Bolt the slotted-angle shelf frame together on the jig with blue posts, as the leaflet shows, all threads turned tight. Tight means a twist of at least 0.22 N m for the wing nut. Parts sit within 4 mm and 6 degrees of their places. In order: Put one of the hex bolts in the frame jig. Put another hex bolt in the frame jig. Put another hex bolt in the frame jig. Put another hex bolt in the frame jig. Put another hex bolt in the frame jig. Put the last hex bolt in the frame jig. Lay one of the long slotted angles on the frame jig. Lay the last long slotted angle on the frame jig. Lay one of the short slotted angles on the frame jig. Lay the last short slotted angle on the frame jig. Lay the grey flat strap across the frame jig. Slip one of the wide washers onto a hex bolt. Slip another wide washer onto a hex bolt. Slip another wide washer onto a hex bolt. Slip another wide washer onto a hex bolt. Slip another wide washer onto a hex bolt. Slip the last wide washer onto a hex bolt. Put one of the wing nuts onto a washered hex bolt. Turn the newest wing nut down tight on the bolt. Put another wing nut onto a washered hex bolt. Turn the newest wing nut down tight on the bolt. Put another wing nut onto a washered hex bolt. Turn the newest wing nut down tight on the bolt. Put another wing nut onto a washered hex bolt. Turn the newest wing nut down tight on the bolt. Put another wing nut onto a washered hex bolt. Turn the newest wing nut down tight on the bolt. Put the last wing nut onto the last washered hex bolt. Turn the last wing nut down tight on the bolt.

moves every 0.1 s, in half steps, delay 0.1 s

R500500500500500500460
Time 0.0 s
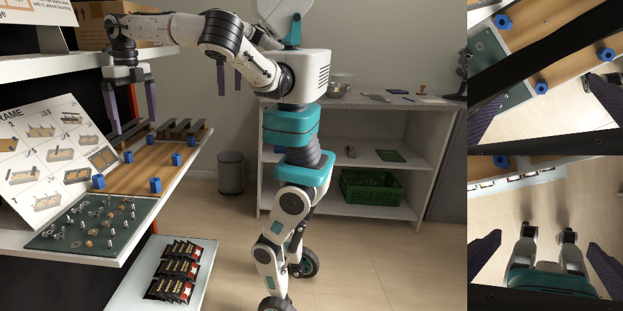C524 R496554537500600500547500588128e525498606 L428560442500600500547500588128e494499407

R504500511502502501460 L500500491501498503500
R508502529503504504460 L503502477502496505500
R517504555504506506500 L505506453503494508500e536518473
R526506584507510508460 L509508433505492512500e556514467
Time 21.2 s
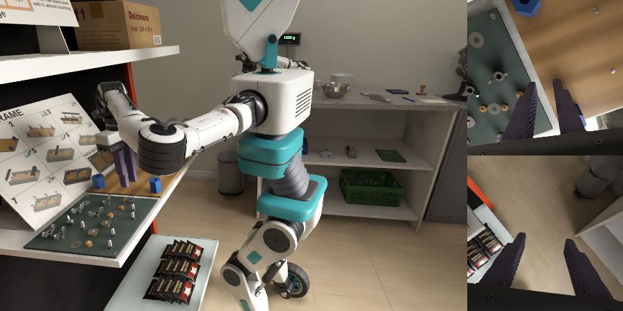C524 R506578607474589537583500556058e586542615 L422600424499600500537500593024e468548367

L538508414
L530506435
L519504461
L509502482
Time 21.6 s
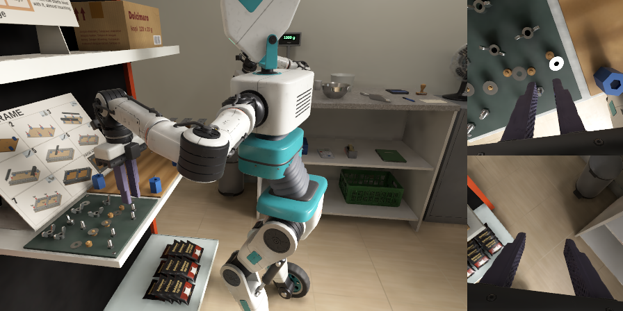C524 R506578607474589537583500556058e586542615 L429602406500600501537500593024e488548360

hold
hold
L498500499
hold
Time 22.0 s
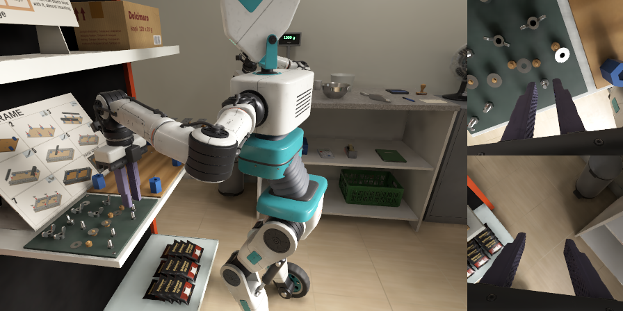C524 R506578607474589537583500556058e586542615 L431602404500600500537500593024e490548360

L500506500
L497512501
L497516501
L497520501
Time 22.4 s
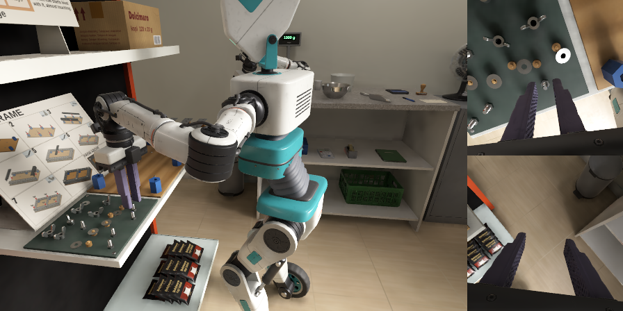C524 R506578607474589537583500556058e586542615 L430603404500600500537500593024e490547360

L500516500
L500510500
hold
L500502500
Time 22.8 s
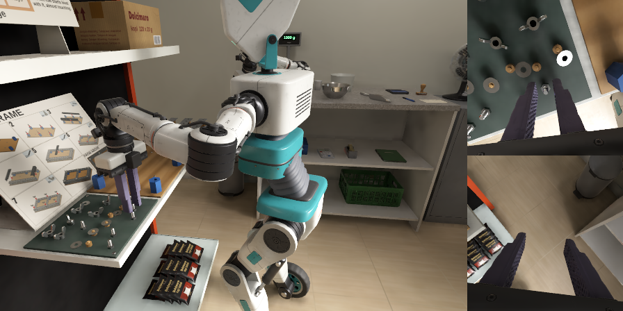C524 R506578607474589537583500556058e586542615 L430607404500600500537500593024e490547360

L500500500500500500476
hold
hold
hold
hold
